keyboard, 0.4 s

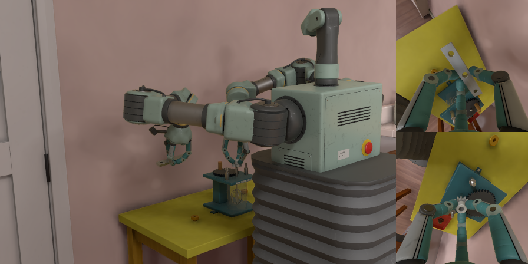R 129 468 1787, -2 100 2, -63 -3 78, 16, tips 0 -17 146, 13 8 146, -13 7 146. L -96 453 1744, -19 93 33, -59 -37 72, 17, tips 0 23 147, 10 -9 145, -10 -9 144. Base. Camera 661, -1 20 98, 100 3 0

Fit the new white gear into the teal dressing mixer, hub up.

R> a1 f9 x15 L> x15
